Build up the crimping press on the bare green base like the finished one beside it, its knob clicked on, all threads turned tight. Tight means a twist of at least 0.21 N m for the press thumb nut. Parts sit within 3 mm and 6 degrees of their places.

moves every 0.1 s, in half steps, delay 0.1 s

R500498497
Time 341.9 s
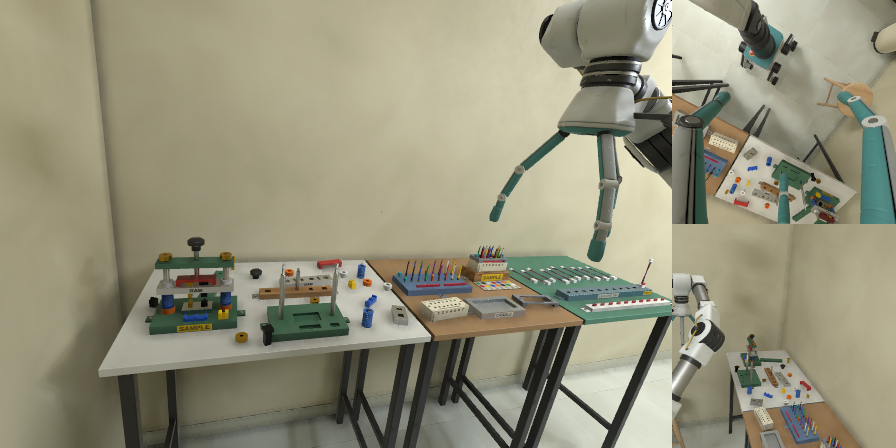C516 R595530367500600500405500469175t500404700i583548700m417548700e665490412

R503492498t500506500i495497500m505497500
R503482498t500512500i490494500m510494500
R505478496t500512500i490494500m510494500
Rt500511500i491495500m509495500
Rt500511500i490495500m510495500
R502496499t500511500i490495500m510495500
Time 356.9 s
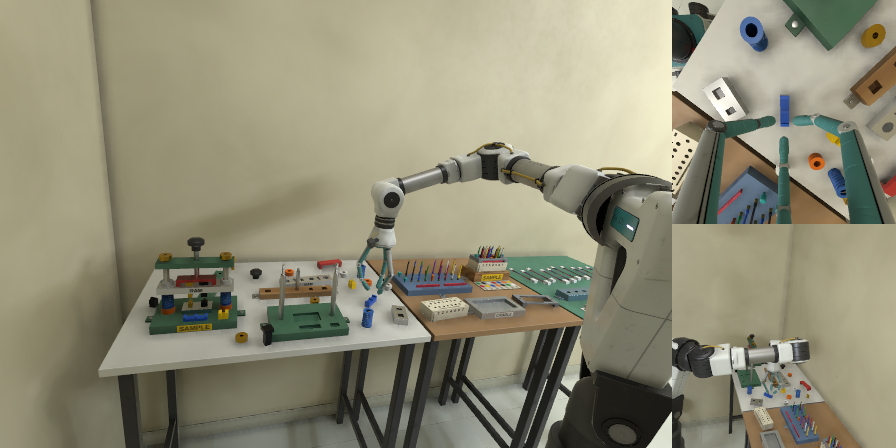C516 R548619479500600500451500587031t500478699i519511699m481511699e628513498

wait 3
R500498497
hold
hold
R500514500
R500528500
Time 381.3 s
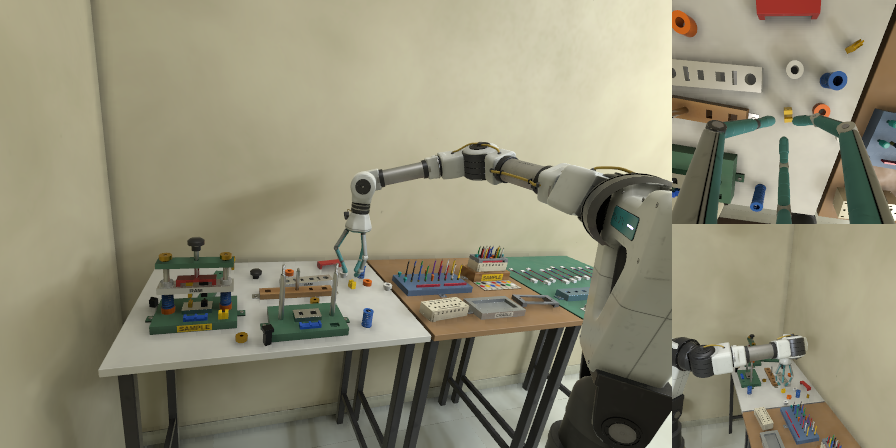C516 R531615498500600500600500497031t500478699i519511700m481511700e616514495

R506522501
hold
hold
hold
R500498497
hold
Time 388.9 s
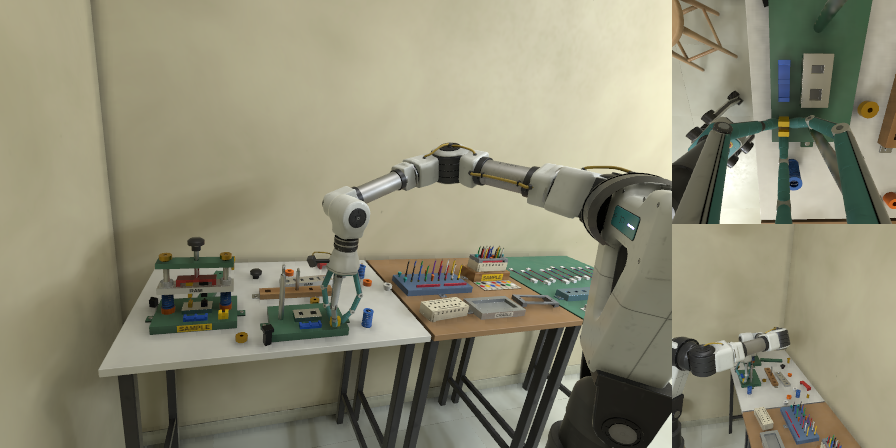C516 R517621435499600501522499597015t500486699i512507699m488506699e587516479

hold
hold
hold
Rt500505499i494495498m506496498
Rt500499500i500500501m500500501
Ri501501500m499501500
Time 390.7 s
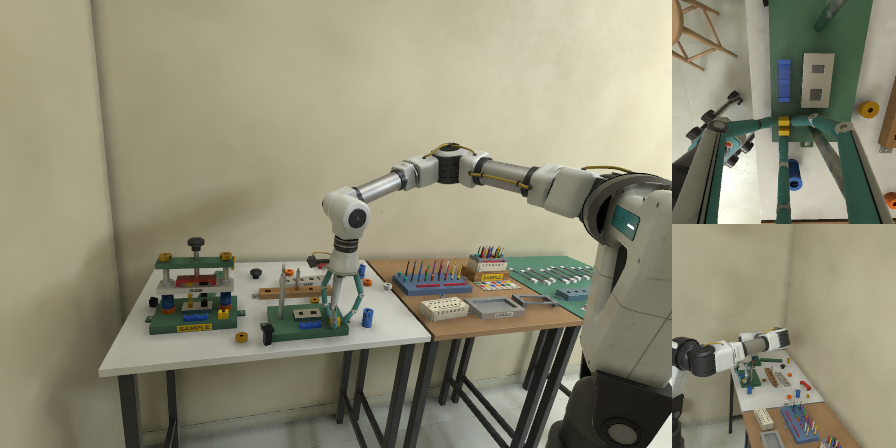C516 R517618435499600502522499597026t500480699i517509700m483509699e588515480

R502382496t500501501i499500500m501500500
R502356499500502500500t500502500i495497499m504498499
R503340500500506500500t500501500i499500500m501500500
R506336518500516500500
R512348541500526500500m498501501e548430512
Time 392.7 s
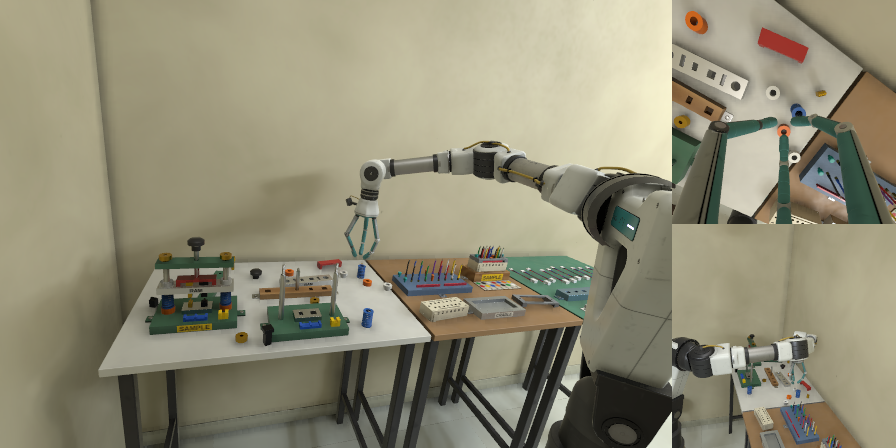C516 R538607522498600503596501526024t500482699i516509700m484509700e624513497

R531548618503532500500e482542498
R522546582503522500500
R513542549
R506532523503506500500
R503522508
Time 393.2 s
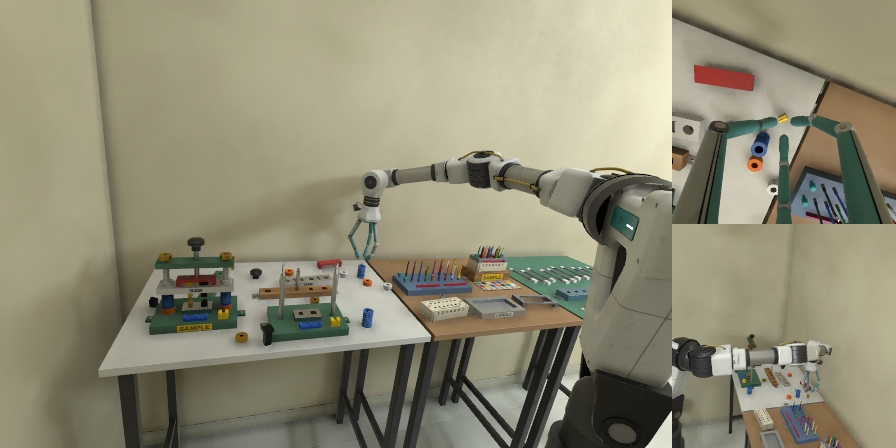C516 R542616539499600504599501512024t500482699i516509700m484509700e621520497

hold
hold
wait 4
R501496494
hold
hold
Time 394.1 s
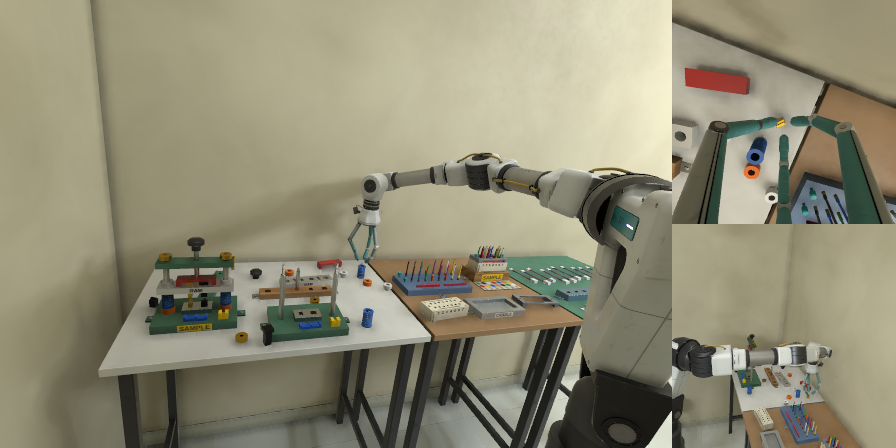C516 R542618539499600505599501511024t500482699i516509700m484509700e621520497

hold
R502512496501508502500
R502528496501512502500
R502536496500512500500
R500530497
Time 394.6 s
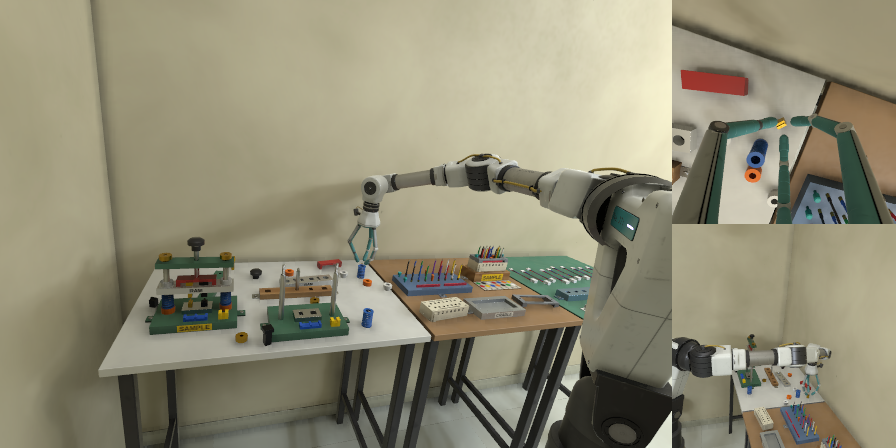C516 R542621539499600505600501506024t500482699i516509700m484509700e621522497

R499516496
hold
hold
Rt500502500i497499500m503498500
Rt500504500i495498500m505497500
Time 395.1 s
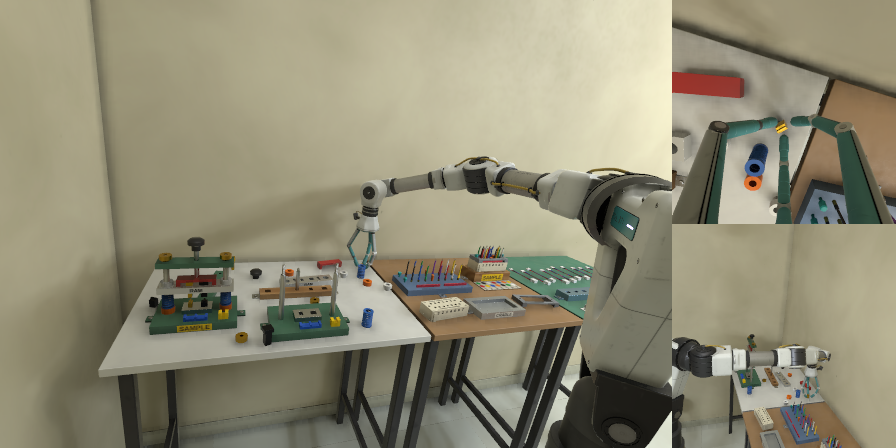C516 R542624539499600505600501505024t500482699i516509700m484509700e620523497

hold
Rt500504501i496497500m505497500
Rt500504501i496497500m505497500
Rt500505500i496497500m505497500
Rt500501500i495498500m501500500
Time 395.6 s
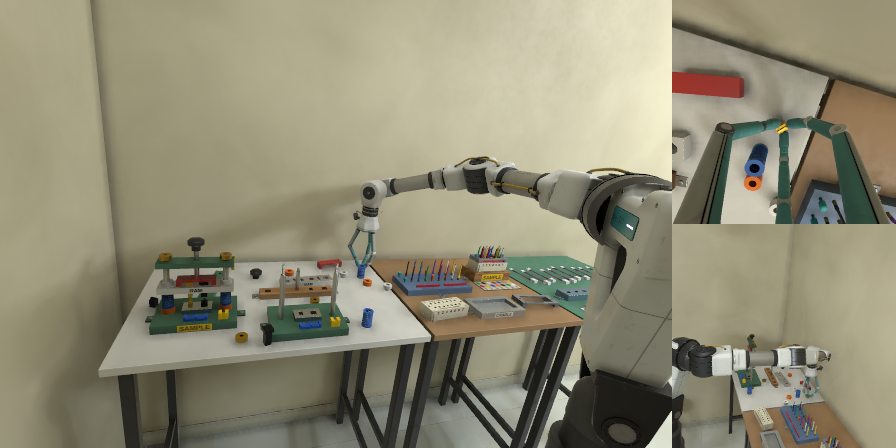C516 R542624539499600505600501505010t500488700i509505700m491506700e620523497

Rt500503499i498499499m503498499
Rt500508497i493496497m509494496
Rt500512495i488493494m515491493
Rt500510496i490494495m513491494
Rt500509497m512491495
hold
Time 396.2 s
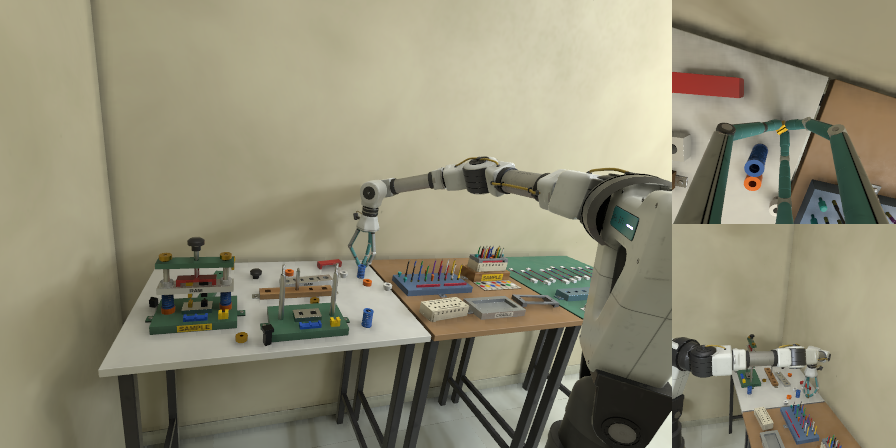C516 R542624539499600505600501505006t500490699i507504699m492506700e620523497

R502498496i491495497
hold
hold
R500472497m510490495
R499446496
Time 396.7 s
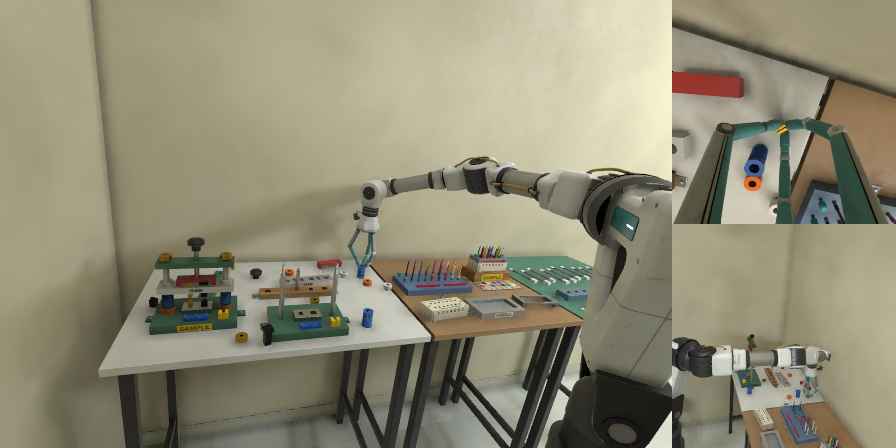C516 R542624539499600505600501505006t500490699i507504699m492506700e620523497

R495412486501498502500
R488396467500494500500
R470400431500488500500
R451418395499482498500i490495496m511489494
R437438365499478498500e472462488
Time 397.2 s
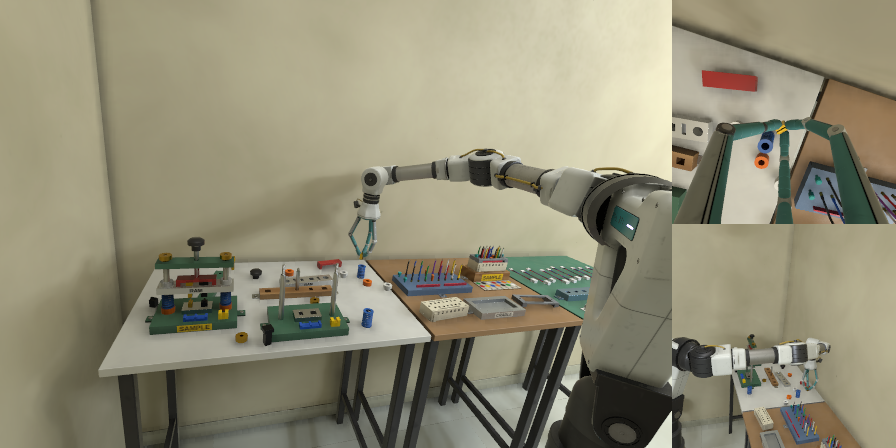C516 R539608533498600505600501509006t500489699i507504699m492506700e622515497

R429448354499474498500t500510497i490494496m512489494e461466484
R430454348499472498500e453466479
R429456347499470498500
R429456347499468498500t500511496i489494495
R429456347499466498500m513488493
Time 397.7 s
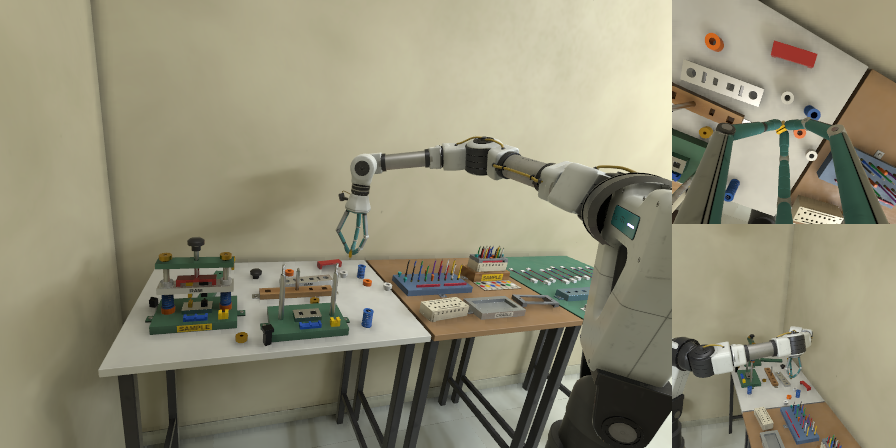C516 R525598505498600505596500527006t500489699i507504699m492505700e613507493

R429456347500466500500
R429458347500466500500t500512496m514488493
R427458348498466501500
R427458348497468500500e416482445
R427458348499470498500i488493495m514487493e412480435
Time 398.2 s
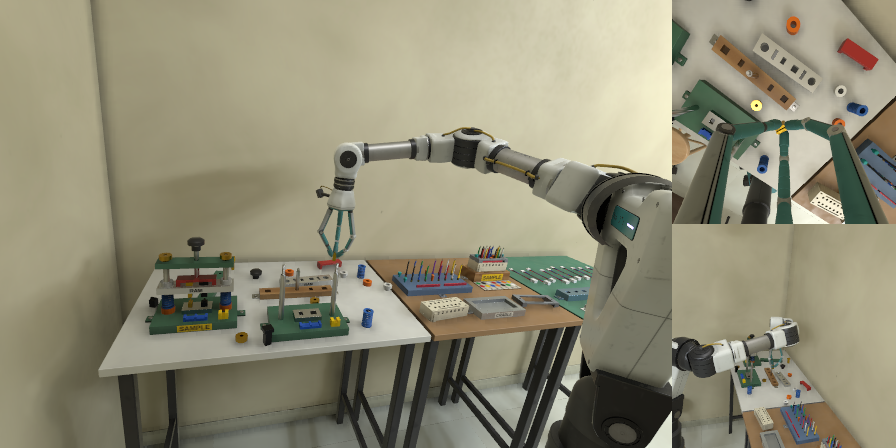C516 R510591475498600504587500549006t500489699i506504699m492505699e597503484

R430460348499470498500t500513496m515487493e413480430
R431478350500472500500
R437504361500474500500
R451556395500478500500
R469602433500482500500
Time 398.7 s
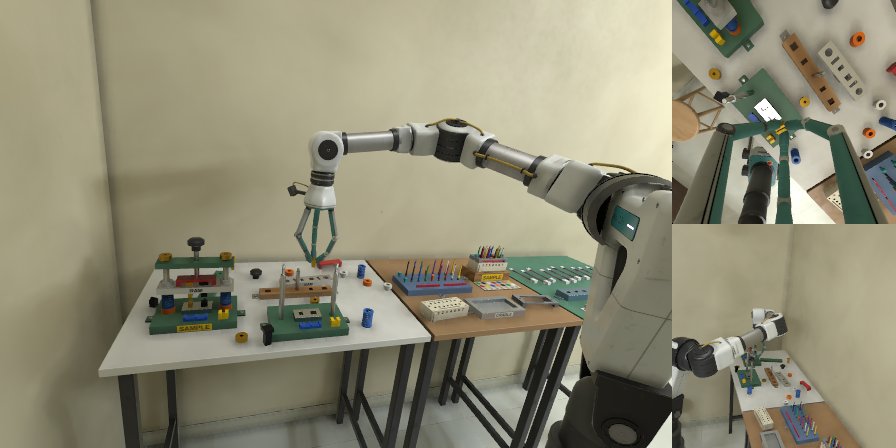C516 R496587446498600503576499565005t500489699i506504699m492505700e580502470

R487626468m515486492
R498624487
R501600494
R502574496
R500546497
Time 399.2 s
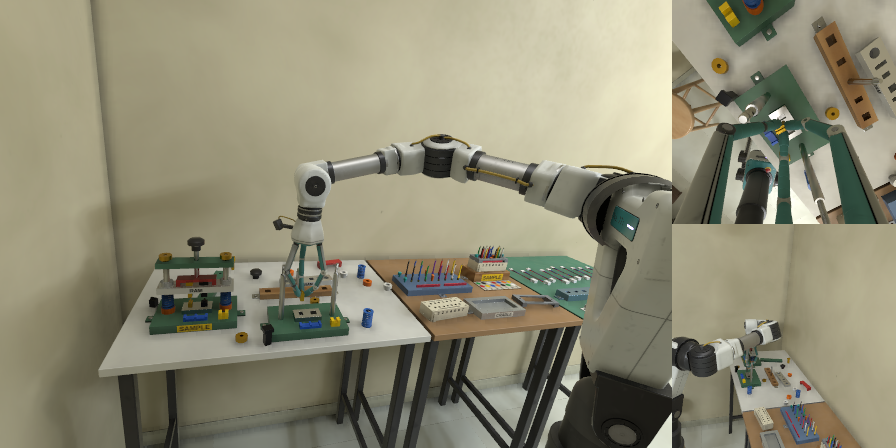C516 R493609440498600503572499569005t500489699i506503699m492505699e576514468

R500526497
R500512497
hold
hold
hold
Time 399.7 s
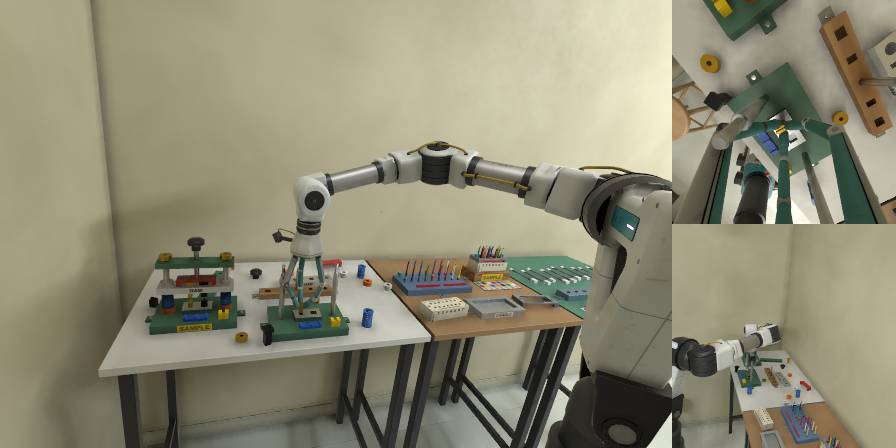C516 R493614440498600503572499569005t500489699i506503699m492505699e575516468

hold
R503500498500498500500t499513495i489494495
R503502498500494500500
R503502498500492500500
R502502499500492500500
R502502499
R502504499t499513496i490494496
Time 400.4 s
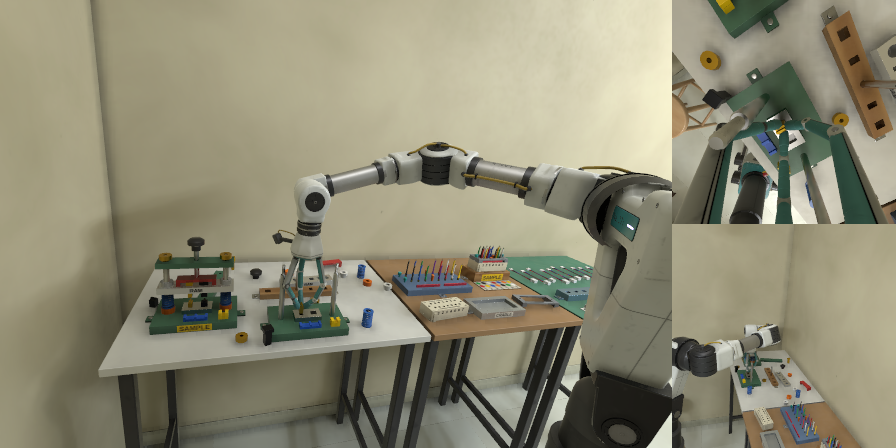C516 R493615440498600503569500572005t500489699i506504698m492505699e575517468

R500504497
R502504496
R502504496
R502504496
R500506497
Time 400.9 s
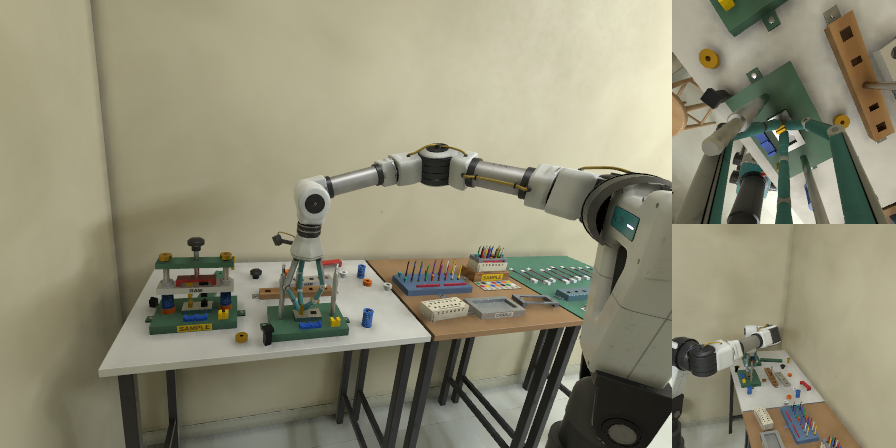C516 R493616440498600503569499572006t500489699i506504699m492505699e575517468

R500508497
R500508497
R500506497
R500504497
Rt499513495i491494496
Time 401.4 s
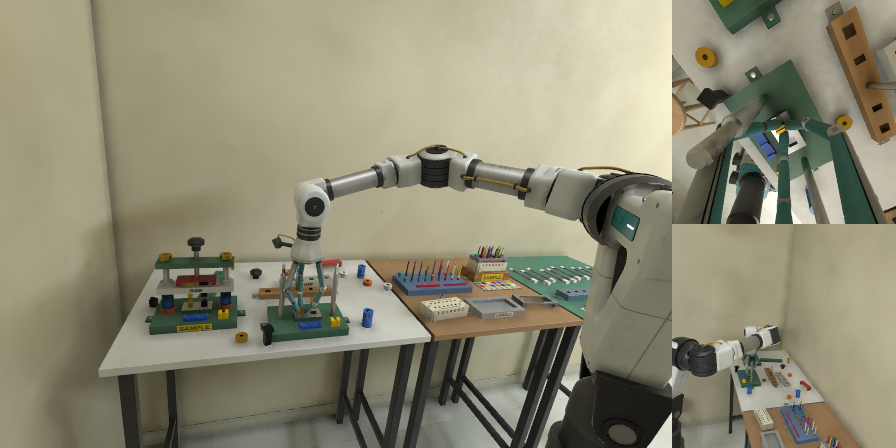C516 R493618440498600503569499572006t500489699i506504699m492505699e575518468

hold
hold
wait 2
Rt500506498i496497498m508493496
Rt500499500i500500501m500500501
Ri501500500m499500500
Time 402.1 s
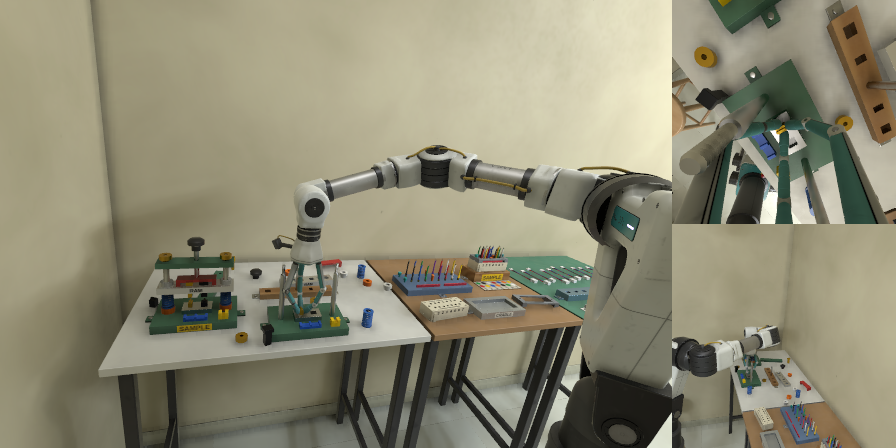C516 R493618440498600503569499572007t500489699i507504699m491505700e575518468

Rt500499500i501501500m499500500
Rt500498500i502501499m498500499
Rt500497500m498501500
Rt500495500i506503500m494503500
Rt500497500m496502500
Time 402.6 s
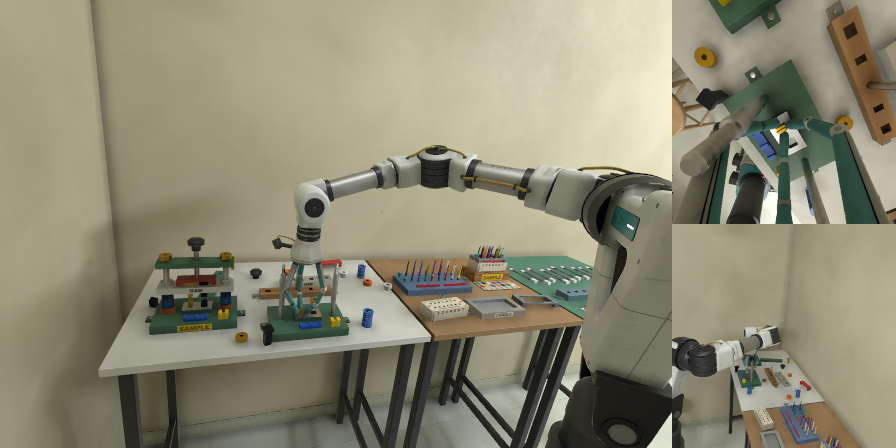C516 R493618440498600503569500572015t500484699i510506699m488507700e575518468

hold
Ri502501501
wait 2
R502476499
R502452499
R500422497e511458505
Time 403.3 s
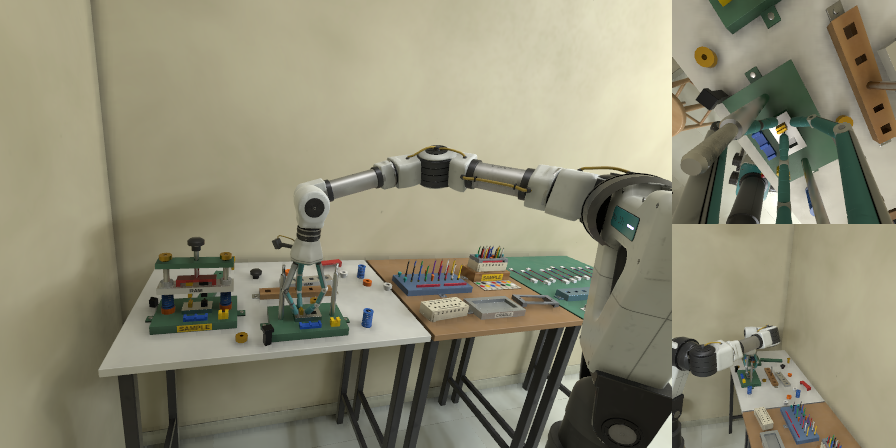C516 R493617441498600503569500572021t500483699i515508700m485509700e575517468

R502402496
R500380497
R502368496
R502368496
R502378496
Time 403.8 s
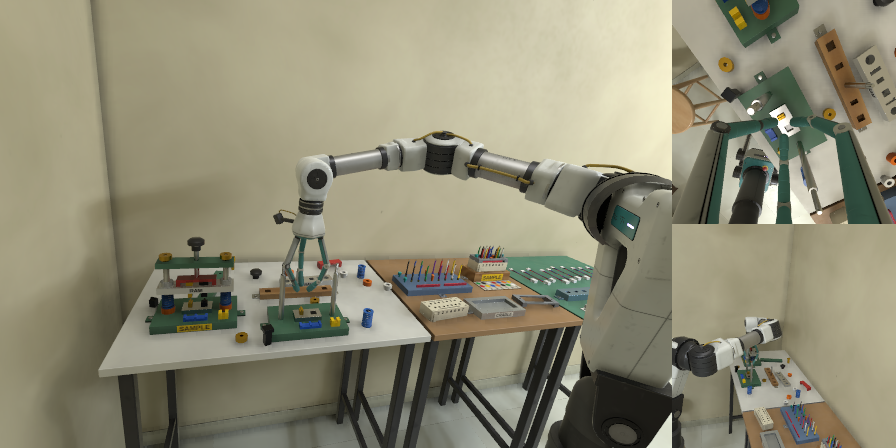C516 R493596440497600503569500572021t500483699i515508700m485509700e578505469

R502398496
R500418497
R502446499
hold
hold
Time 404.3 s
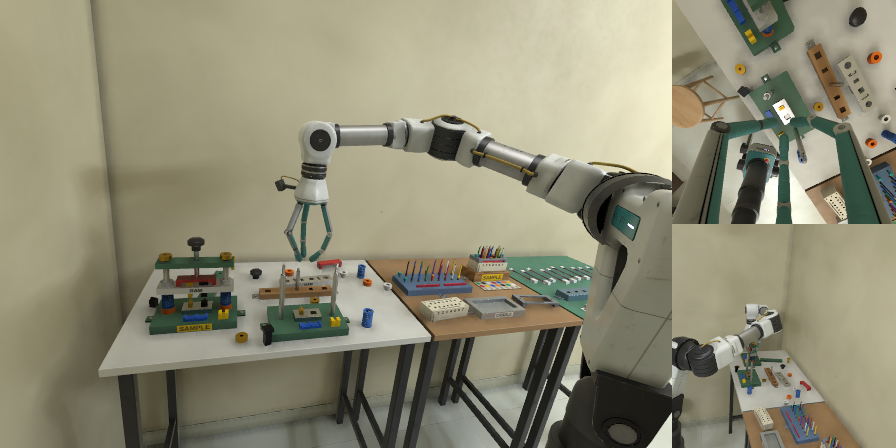C516 R493579440498600503569500572021t500483699i515508700m485509700e579499468

hold
hold
hold
B503500506
B507500516
B512500528
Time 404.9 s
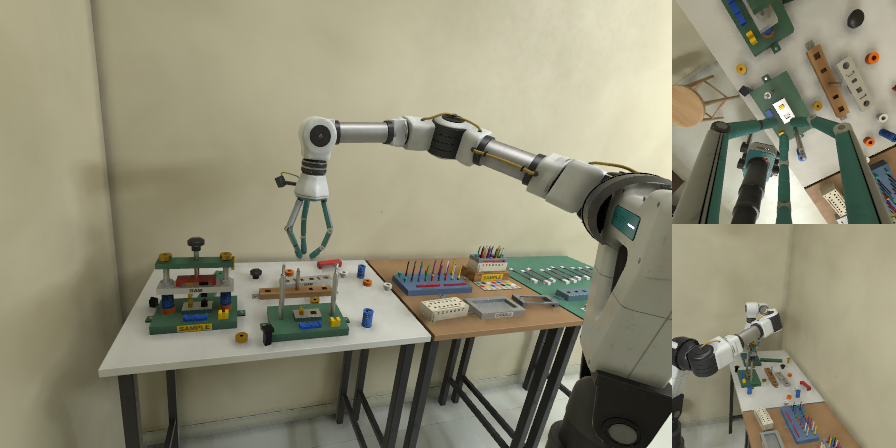C516 R492578439498600503568500573021t500483699i515508700m485509700e576498468

B516501539
B521501549
B525501557
B528501565
B530502571
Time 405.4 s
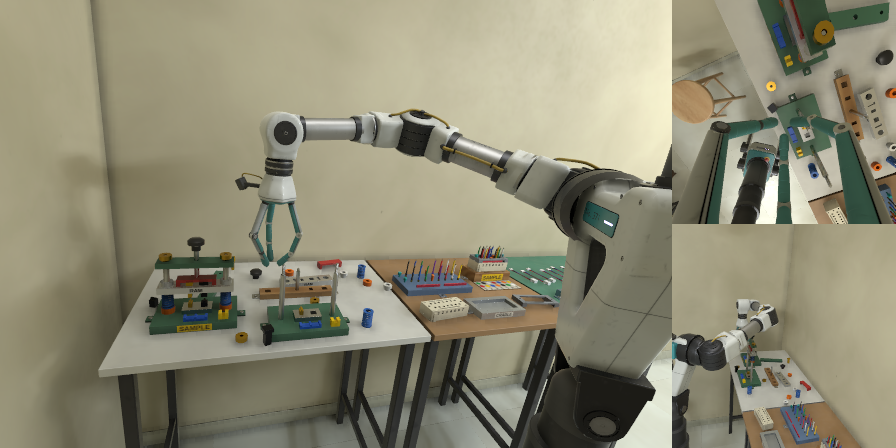C516 R470578418497600502554500584021t500483699i515508700m485509700e544499459

B532502575
B533502578
B533502579
B533502578
B532502574
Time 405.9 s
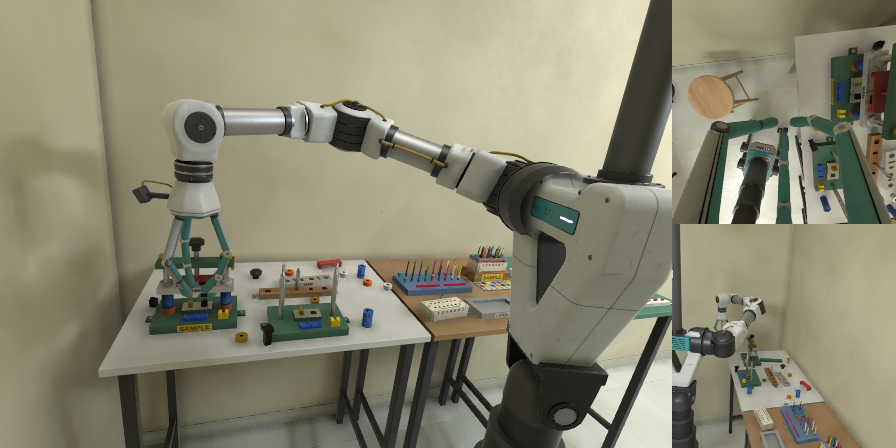C516 R442578376497600502528499596021t500483699i515508700m485509700e502498436

B530502570
B527502564
B523501556
B519501547
B515500537
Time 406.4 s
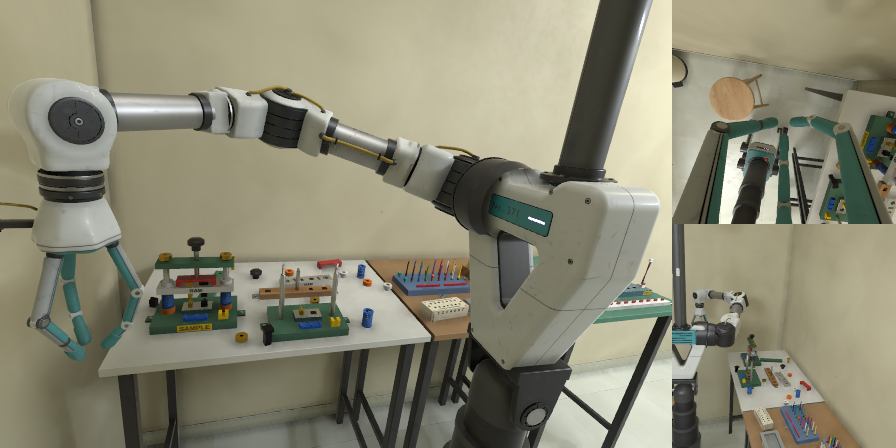C516 R429578335497600501504499600021t500483699i515508700m485509700e474498411

B511500526
B506500514
hold
hold
hold
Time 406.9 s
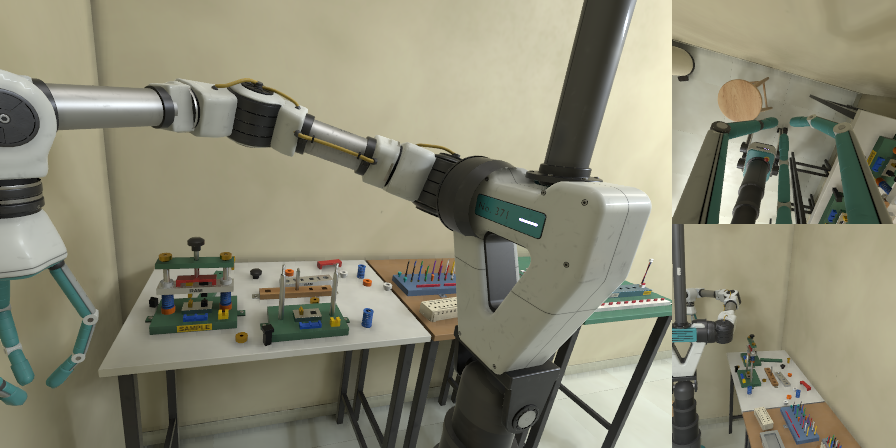C516 R428578324496600501497499600021t500483699i515508700m485509700e469498405

hold
hold
hold
R496496522t500498500i502501500m498501500
R489496550500498500500t500495500i505503500m496503500
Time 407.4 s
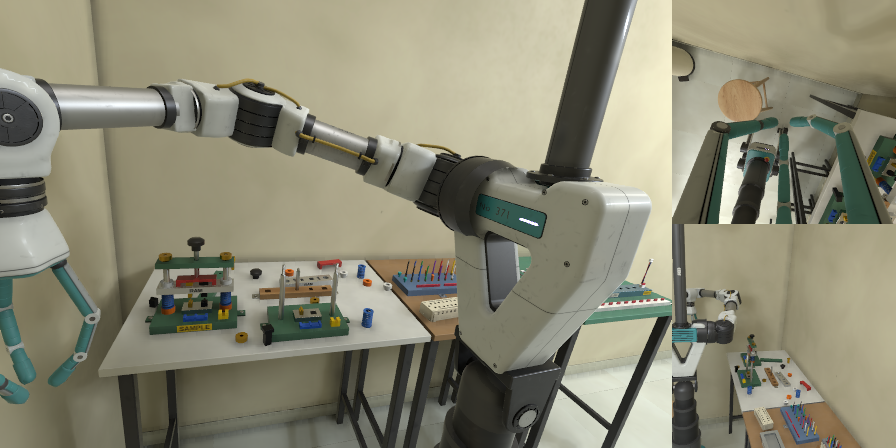C516 R428578324496600500497500600022t500483699i515508700m485509700e469498405

R476496586500496500500m496502500
R470496613500492500500
R462494636500492500500
R457494652500490500500
R455494660502488499500e520508614
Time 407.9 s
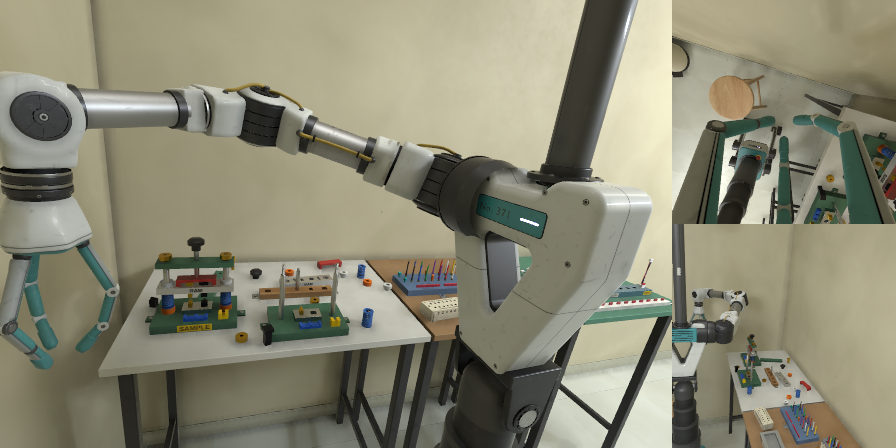C516 R422578344496600500494500600032t500478699i520511700m481511700e470499424

R455494663500486497500e525510610
R454494666502486499500e529512605
R454494666502486499500e530514597
R454494666502486499500e532516588
R453492664502486499500e532514578
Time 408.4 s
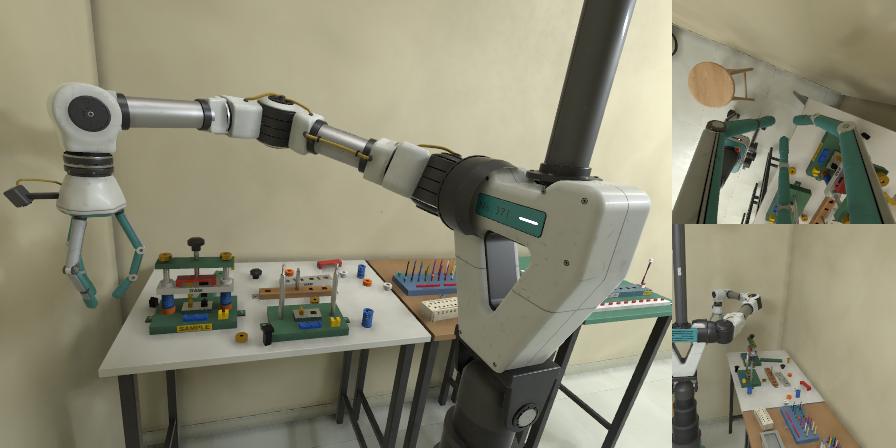C516 R412577377497600500484500599032t500478699i520511700m481511700e476501445

R453492664502486499500
R454494666502486499500
R454494666502484499500
R454498666502484499500
R455506663502486499500
